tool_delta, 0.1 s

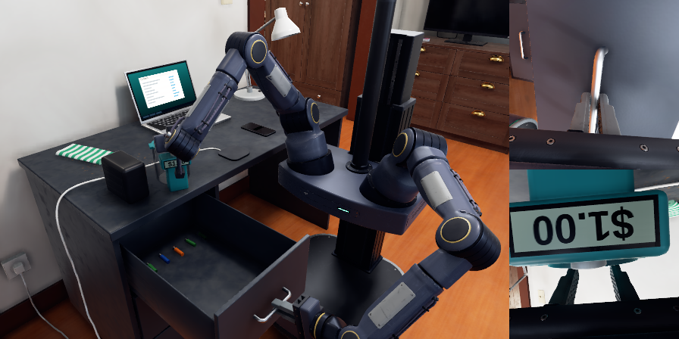R -263 464 1028, -37 31 87, -92 1 -39, 40. L 64 763 643, -72 25 64, -19 -97 16, 10. Camera 864, 0 49 87, 100 -1 0

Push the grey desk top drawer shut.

R500500500 L501500500500500500490
